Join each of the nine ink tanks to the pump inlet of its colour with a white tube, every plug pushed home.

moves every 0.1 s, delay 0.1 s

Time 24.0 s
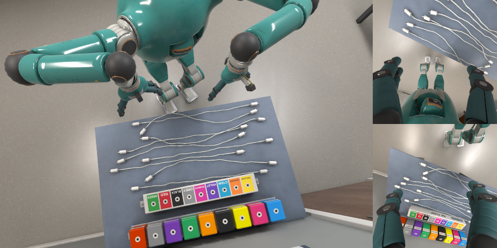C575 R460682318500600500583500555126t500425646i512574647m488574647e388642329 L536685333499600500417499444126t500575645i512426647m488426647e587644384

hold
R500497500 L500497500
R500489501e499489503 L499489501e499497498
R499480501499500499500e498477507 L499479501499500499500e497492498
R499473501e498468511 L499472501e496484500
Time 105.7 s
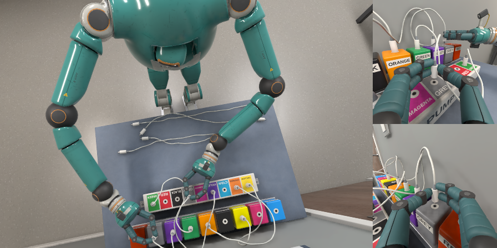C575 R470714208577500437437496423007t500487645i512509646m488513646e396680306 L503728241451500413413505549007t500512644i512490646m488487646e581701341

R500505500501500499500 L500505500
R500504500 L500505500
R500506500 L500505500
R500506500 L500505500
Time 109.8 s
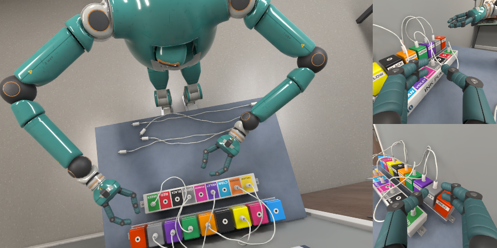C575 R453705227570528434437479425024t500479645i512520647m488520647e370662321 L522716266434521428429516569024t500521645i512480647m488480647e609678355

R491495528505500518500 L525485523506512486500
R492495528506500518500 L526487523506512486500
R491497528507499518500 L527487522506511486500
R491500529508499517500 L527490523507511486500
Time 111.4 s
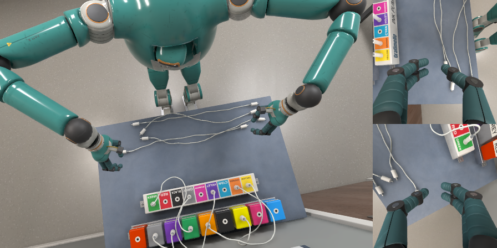C575 R436713274520595478485481403024t500479645i512520647m488520647e364640330 L568714307461591487497513599024t500521645i512480647m488480647e622645380

R493519520510488511500 L523517521505507483500
R494521518509487511500 L522520520505507483500
R496525516509487510500 L520523519505506483500e500500497
R497527511507489509500 L515527516504504484500e499503493
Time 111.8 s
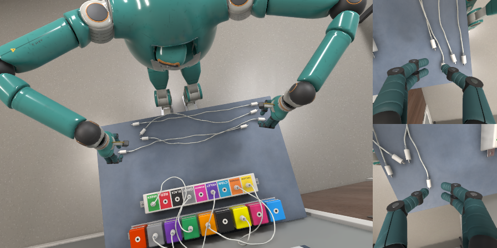C575 R432722283506600494505493400024t500479645i512520647m488520647e368641326 L578722316484599498510504599024t500521645i512480647m488480647e622645381

R498528506506490507500 L510529513503503487500
R499526502504492505500 L505527509502502490500
R500522500503495504500 L501522504501502493500
R500517500e508504492 L499517502
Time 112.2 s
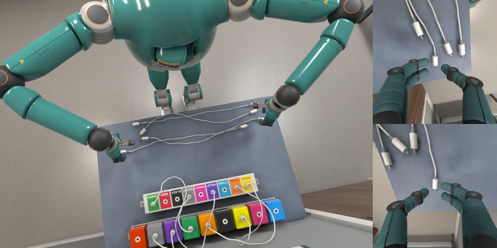C575 R432733285497600502519502402024t500479645i512520647m488520647e372646320 L582733321502600502514498599024t500521645i512480647m488480647e621647378

R500511500e503502497 L500512501
Re500501500
hold
hold
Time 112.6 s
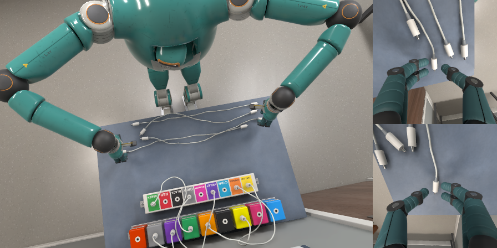C575 R431737285496600503520504402024t500479645i512520647m488520647e374648318 L582737322503600502515498599024t500521645i512480647m488480647e621649375

R500501500
hold
L500500500
L500504500
L499510500
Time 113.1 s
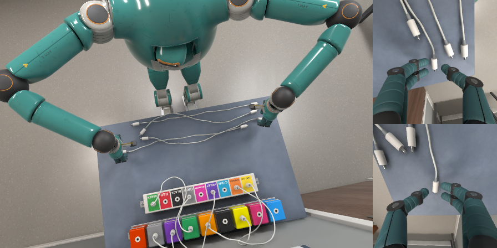C575 R431737285496600503519504402024t500479645i512520647m488520647e374648318 L582737321503600502515498599024t500521645i512480647m488480647e621649376

L499514500501500500500
L500516500501499500500
L500514500
L500510500
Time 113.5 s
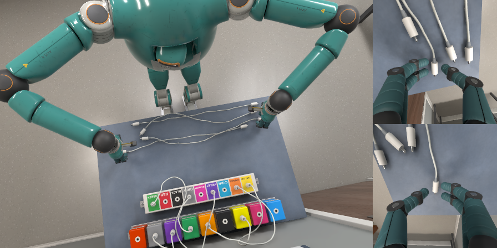C575 R432737285496600503519504402024t500479645i512520647m488520647e374648318 L582743321503600503514497599024t500521645i512480647m488480647e621652374

L500506500
hold
hold
Lt500496500i500503501m500504500
L500501502t500495500
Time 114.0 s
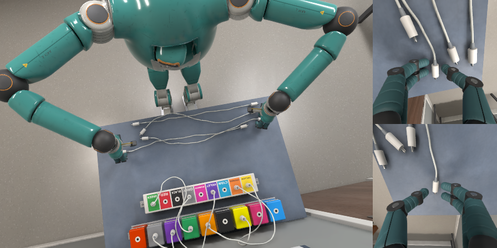C575 R431737285496600503519503402024t500479645i512520647m488520647e374648318 L582745321503600502514497599023t500521645i512481646m488480646e621653373

L500502502i500504501m500504500
Lt500495500i500505500m500504500
Lt500495500i500505500m500504500
Lt500495500i500505500m500504500
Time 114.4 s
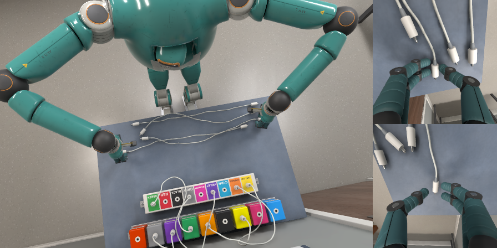C575 R431737285496600503519504402024t500479645i512520647m488520647e374648318 L582745321503600502514498599013t500515645i512484646m488485646e621653373

Lt500501500i500505500m500500501
Lt500501500
Li500505500
Lt500492497i500503499m500505498
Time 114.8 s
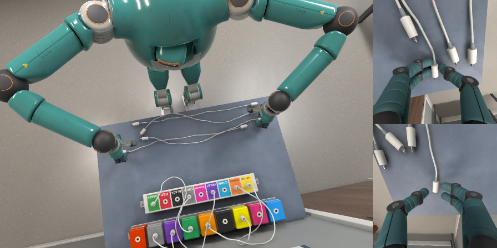C575 R431737285496600503519504402024t500479645i512520647m488520647e374648318 L582745321503600502514497599011t500515646i512488646m488486647e621653373

Lt500485494i500507497m500510496
Lt500480491i500511495m500515494
Li500512494
Li500512495
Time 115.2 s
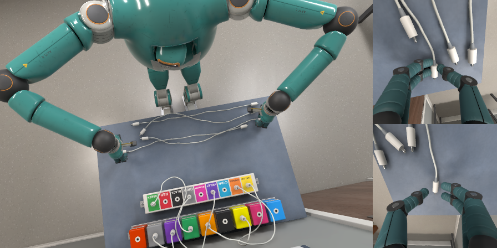C575 R431737285496600503519504402024t500479645i512520647m488520647e374648318 L582745321503600502514497599007t500512645i512489646m488487646e621653373

L500501501
L500497501
L499491500501501500500
L498483498
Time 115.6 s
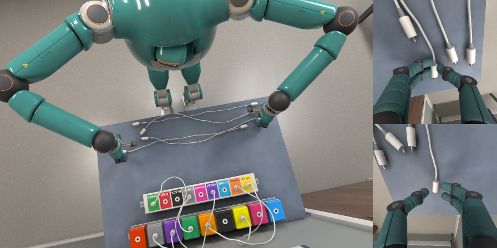C575 R432737285496600503519504402024t500479645i512520647m488520647e374648318 L582744322503600503514497599007t500511645i512489646m488487647e621653373

L496478496500501500500
L496476489500502500500
L498477482500503500500
L501484474
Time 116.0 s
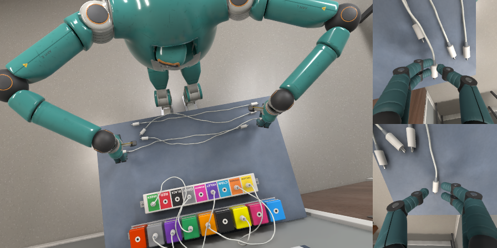C575 R431737285496600503519503402024t500479645i512520647m488520647e374648318 L581735318504600503516497599007t500511645i512489646m488487647e620650373

L503493469500502500500
L504503467500503500500
L505509469e490508477
L506518476500502499500e491509481
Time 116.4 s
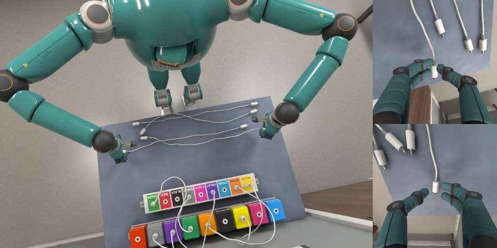C575 R431737285496600503519504402024t500479645i512520647m488520647e374648318 L582733305503600503520496598007t500511645i512489646m488487647e618652366

L506524484500502499500
L505523493499502500500
L504519498499502500500
L502512499
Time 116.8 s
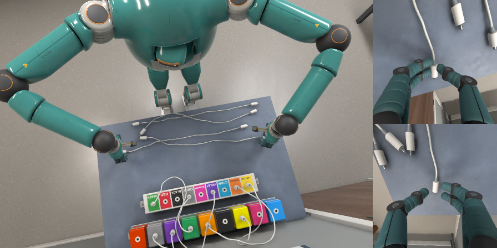C575 R432737285496600503519504402024t500479645i512520647m488520647e374648318 L584742300504600503523496597007t500511645i512489646m488487647e615656359

L501507500
L501503500
hold
L500500500
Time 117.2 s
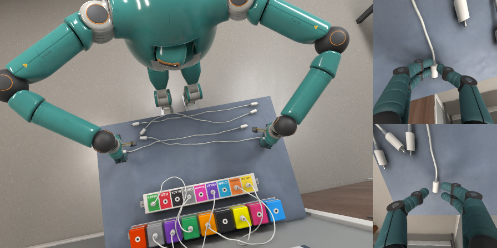C575 R431737285496600503519504402024t500479645i512520647m488520647e374648318 L585745299504600503523496597007t500511645i512489646m488487647e614658359

hold
Lt500484492
Lt500490495i500507497m500510496
Lt500501499i500498500m500501499
Lt500508501i500492501m500494500
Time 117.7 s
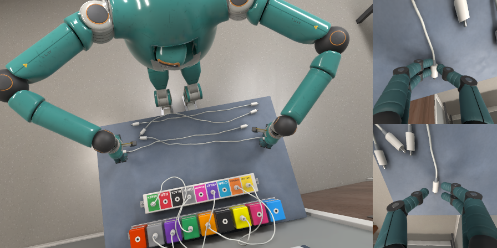C575 R432737285496600503519503402024t500479645i512520647m488520647e374648318 L585745300504600503523496597007t500512645i512489646m488487647e614658359

Lt500509501i500491501m500493500
Lt500508500m500493500
Lt500504500i500496500m500497500
Lt500501500
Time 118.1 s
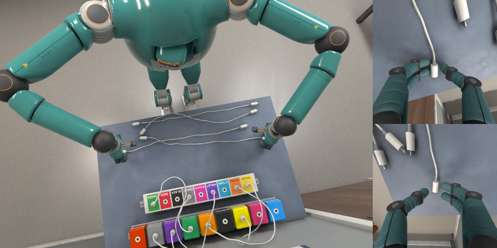C575 R431737285496600503519503402024t500479645i512520647m488520647e374648318 L585745300504600503523496597022t500520646i512481647m488481646e614658359

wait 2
Li500501500
L500497500
L500492500
L499485501500499500500
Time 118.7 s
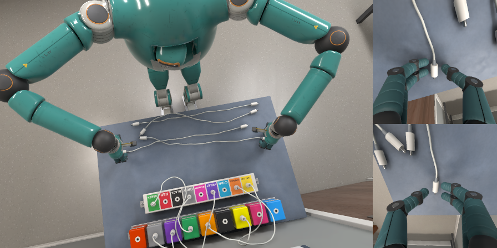C575 R432737285496600503519504402024t500479645i512520647m488520647e374648318 L585744300504600503523496597024t500521645i512480647m488480646e615658359

L496482503500496500500
L488484507500493500500
L480489511500490500500
L475495514500487500500
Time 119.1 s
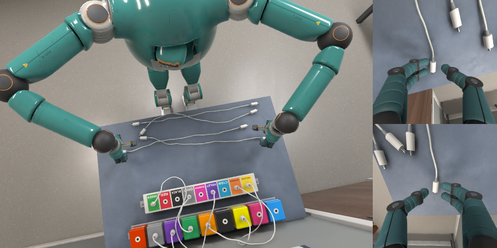C575 R432737285496600503519503402024t500479645i512520647m488520647e374648318 L582738301504600503518497598024t500521645i512481646m488480646e615655361

L473500516501485500500
L473503516501484500500
L474504515500484500500
L477504514500486501500e497500495
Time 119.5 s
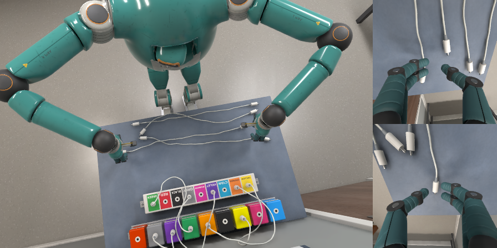C575 R431737285496600503519504402024t500479645i512520647m488520647e374648318 L571737307504600504497497600024t500521645i512481646m488480646e615655359

L480503512500488501500
L486502508500491500500
L491502505500494500500
L495501503
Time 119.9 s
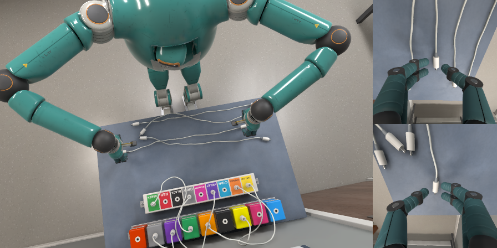C575 R432737285496600503519504402024t500479645i512520647m488520647e374648318 L563738312503600504479497598024t500521645i512481646m488480646e613656357

hold
hold
hold
R501502500 L500504499
R501505499 L501509498500501500500
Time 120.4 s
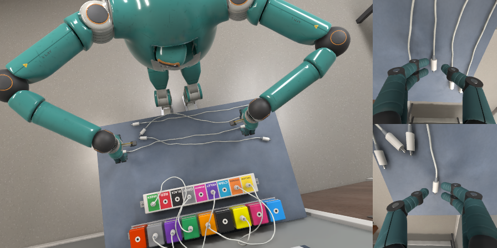C575 R432737285496600503519503402024t500479645i512520647m488520647e374648318 L561738313502600504477497597024t500521645i512481646m488480646e613656357

R502510499500501500500 L501514499500502500500
R502512499500502500500 L500515499500503500500
R501513500 L500512500500503500500
R500513500500501500500 L500507500
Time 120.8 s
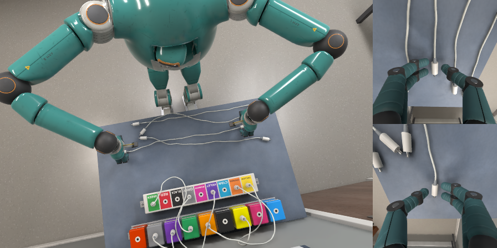C575 R432740285496600503518504402024t500479645i512520647m488520647e375650317 L561744312502600504479497598024t500521645i512481646m488480646e613659356

R500511500 L500503500
R500507500 Li500499500
R500504500
Li500498501
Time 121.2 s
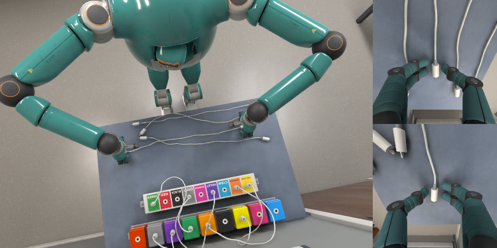C575 R432745285496600503517503402024t500479645i512520646m488520647e376652316 L562745312502600503481497598024t500521645i512481646m488480646e613660356

Lm500501500
hold
Rt500504500i500497501m500496500 Lt500496500i500502501m500504500
R499501502t500505500i500496501m500495500 L499502501t500495500i500503501m500504500
Lt500495500i500504501m500504500
Rt500505500i500495500m500495500 L499503502t500495500i500504500m500504500
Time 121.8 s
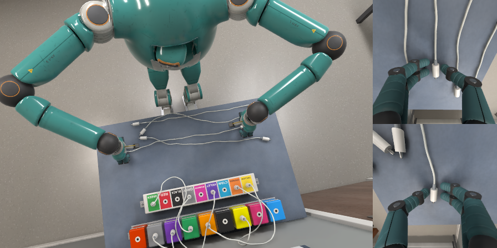C575 R432745285496600502517503402019t500482645i512518647m488517647e376652316 L562745312502600503481497598019t500518646i512482646m488482646e613660356

R499502502t500505500i500495500m500495500 Lt500495500i500505500m500504500
Rt500505500i500495500m500495500 Lt500495500i500505500m500504500
Rt500499500i500495500m500499500 Lt500499500m500500501
Rt500499500i500495500 Lt500501500i500504501
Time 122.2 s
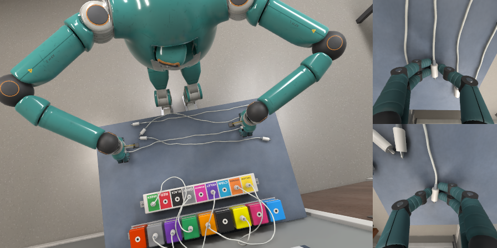C575 R432745285496600502517503402010t500486646i512514647m488513647e375652316 L561745312502600503481498598011t500514646i512486646m488486647e613660356

Rt500505498i500498499m500496498 Lt500499499i500499500m500501499
Rt500513495i500494498m500491497 Lt500491497i500504499m500506498
Rt500519491i500490495m500487494 Lt500484493i500509496m500511495
Rt500519491i500488495m500485494 L500503502t500481491i500513495m500515494
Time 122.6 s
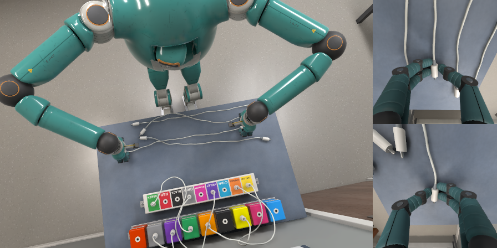C575 R432745285496600502517503402008t500487645i512512646m488513647e375652316 L561745312502600503481498598010t500513645i512487646m488486647e613660356

Ri500487495
hold
hold
R500497501 L499498502
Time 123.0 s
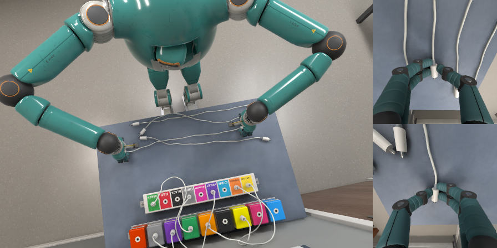C575 R432745285496600503517503402007t500488645i512511646m488513647e376652316 L561745312502600503481498598007t500511645i512488646m488486646e613660356

R501492501500500500500 L499492502
R502484500498501499500 L499483499501501502500
R502478500497502497500 L497477498501501505500
R503471498494504495500 L494471496501501509500
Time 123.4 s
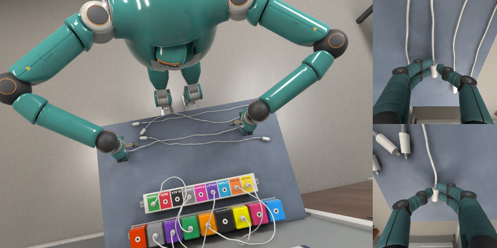C575 R433740285497600501516501401006t500489645i512511646m488513647e375651317 L561740312500600504482496598007t500511645i512488646m488486646e613658357

R504466495492506493500 L490467493501501512500
R504465490490507491500e487481518 L486468488501501516500
R504466485489508490500e486485519 L481472483501501519500
R504469482488508489500e486489519 L479476479500499520500
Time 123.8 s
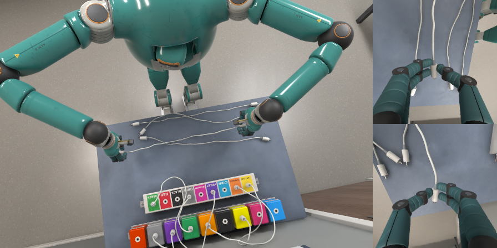C575 R434726282508599488506487401006t500489645i512511646m488513647e369644324 L555727308481598505484492598007t500511645i512488646m488486646e615654360

R504471480488508488500 L477479478499498519500e498502496
R505471477488508488500 L476480478497497519500e498503497
R505473476488508488500 L475482477496496519500e498507497
R505474475488507487500 L476485477495495519500e498510496
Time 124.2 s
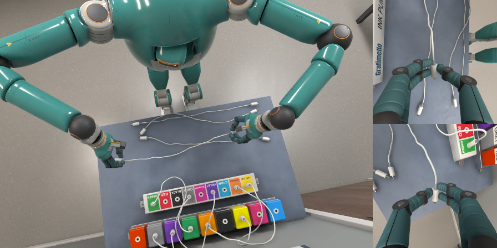C575 R437713272522592469491470405006t500489645i512511646m488513647e364640331 L545717299454589502484490598007t500511645i512488646m488486646e614654359

R505475475488506487500 L475487477493495518500
R505477473488506487500 L473489477492494517500
R506478472488506487500 L472490476492493517500
R506481470488506486500 L472494475492493516500
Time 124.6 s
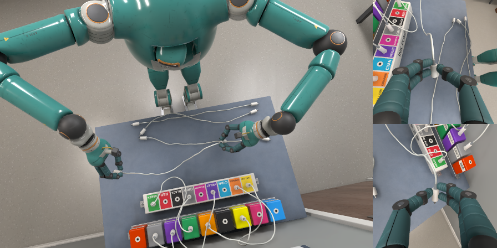C575 R440702261535580451475458413006t500489645i512511646m488513647e362639335 L533712288433573489478495597007t500511645i512488646m488486646e613659357

R507483469488505486500 L472497475491492516500
R507486468489504486500 L471499476491492516500
R508488467489504485500 L471501476490491515500
R508489465489503484500 L470503475490490514500
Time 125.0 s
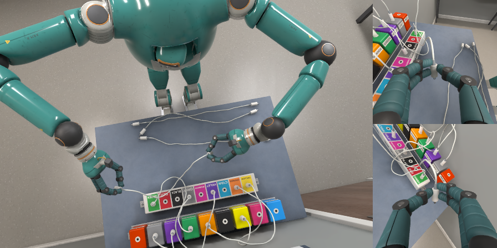C575 R443695247546562436460451423006t500489645i512511646m488513647e362641334 L521710277420553472468501595007t500511645i512488646m488486646e611669354

R508491465490502484500 L470506476490490514500e486529492
R509494464491500484500 L470508476490489514500e483531491
R509496464492499483500 L471509476490488513500
R509498464494499482500 L470510476490488512500
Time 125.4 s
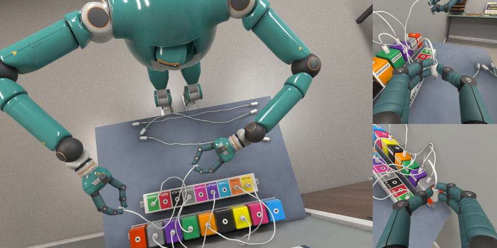C575 R448691231557540429447452430006t500489645i512511646m488513647e364648328 L508712266417531453453507588007t500511645i512488646m488486646e605681350

R508499463496498482500 L470510476491487511500
R508502462498497482500 L470511476492485510500
R508505463499496481500e527515474 L471511475492484509500e468509479
R508513467501496482500 L471512475493482507500e463506476
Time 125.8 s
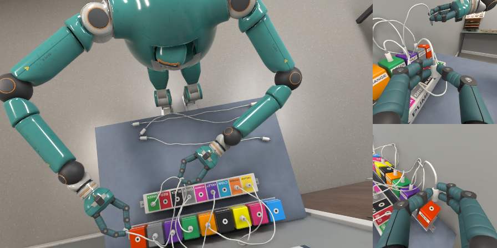C575 R452691216568520430438465430006t500489645i512511646m488513647e372656319 L495716255425512435435509576007t500511645i512488646m488486646e593693345

R506523472502496483500 L472514475494482504500e459507477
R504528481502496484500 L475514474496483502500
R501534490503497487500 L479514475497485501500
R499530496503498491500 L483513479498489500500
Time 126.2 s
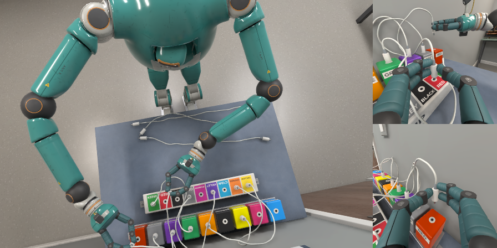C575 R455701206576505435437483424006t500489645i512511646m488513647e385667309 L484721244443502418418509557007t500511645i512488646m488486646e576697336

R499523499502498494500 L488510483499493500500
R500516500 L493507488500496500500
R500512500500500499500 L496506492
L498503496
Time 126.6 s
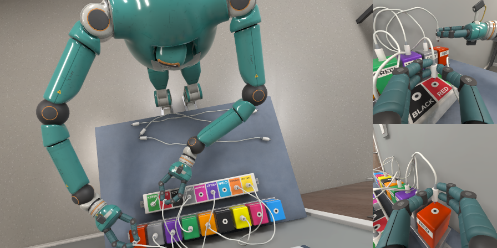C575 R455710206578501437437490423006t500489645i512511646m488513647e391676307 L480725237451500413413510549007t500511645i512488646m488486646e563701333

hold
L500500500
R500500500
hold
R500502500 L499501500
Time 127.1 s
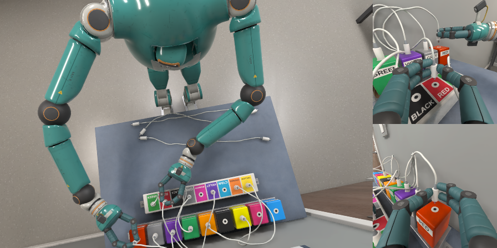C575 R455711206578501437437490423006t500489645i512511646m488513647e392677307 L480726236451501413413510549007t500511645i512488646m488486646e562702333

R500504499 L499503500
R499507499 L500506500499500500500
R499508500500501500500 L500508500
R499507500 L500507500
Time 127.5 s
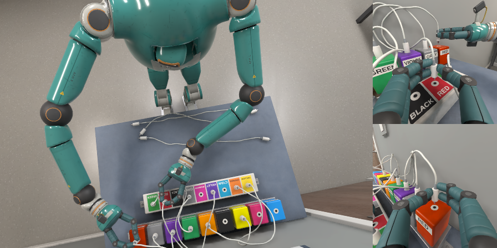C575 R455713205577501437437490423006t500489645i512511646m488513647e393678307 L479728236451500413413510549007t500511645i512488646m488486646e561702333

R500505500 L500505500
R500504500 L501504500
R501505500 L500505500
R500505500 L500505500
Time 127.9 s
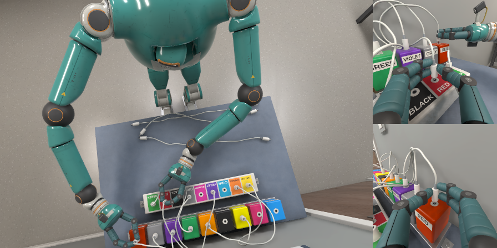C575 R454716205577501436437490423006t500489645i512511646m488513647e393680307 L479730236451500413413510549007t500511645i512488646m488486646e560704334

R500506500 L500506500
R499509500 L500509500
R500511500501500501500 L500511500501500499500
L501511500502500499500
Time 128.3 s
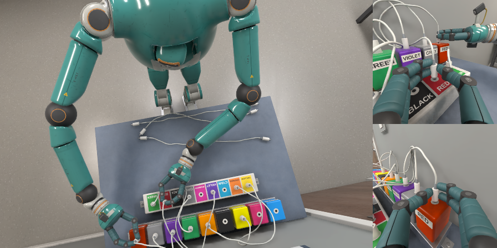C575 R454717206577500436437490423006t500489645i512511646m488513647e395681307 L479731237451499413413511548007t500511645i512488646m488486646e559705334

R500508499
hold
hold
R499509500t500521489i500484492m500481492 L500508499t500479489i500516493m500518493
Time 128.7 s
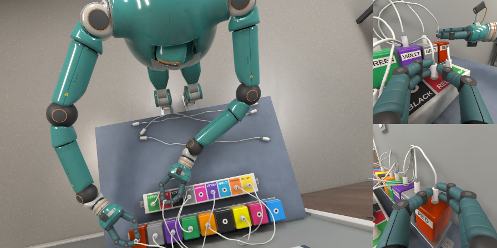C575 R455717206577500436437490423006t500489645i512512646m488513647e395682307 L479732237451500413413511548007t500511645i512488646m488486646e559705335

R499510500i500483492m500481491 L500510499m500518492
R499512499t500522488 L501512500502500499500t500479488i500517492e499499499
R500514499502500502500 L501510499t500479488m500519492
R500512500 L501512499502500499500
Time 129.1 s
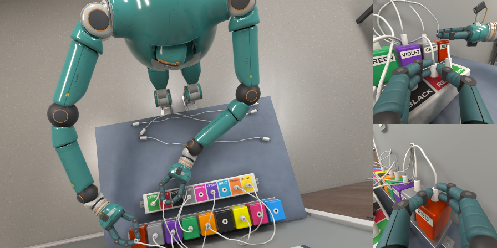C575 R455718206577500436437490423006t500489645i512511646m488513647e396682307 L479733237451500413413511548006t500510644i512488646m488486646e558705334

R499514500502500502500 L501514500
hold
R499513500 L501513499
R499508499501500501500 L501507499
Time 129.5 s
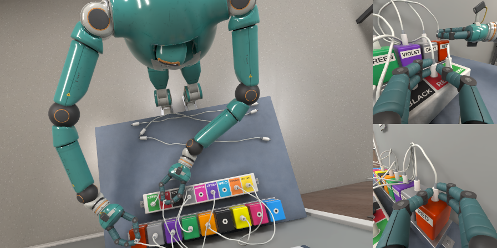C575 R455718206577501436437490423006t500489644i512511646m488513647e397682307 L479733237452500412413511548006t500510644i512488646m488486646e558705334

R500503499500500500500 L500502499501500500500
R500502499 L500501498
hold
hold
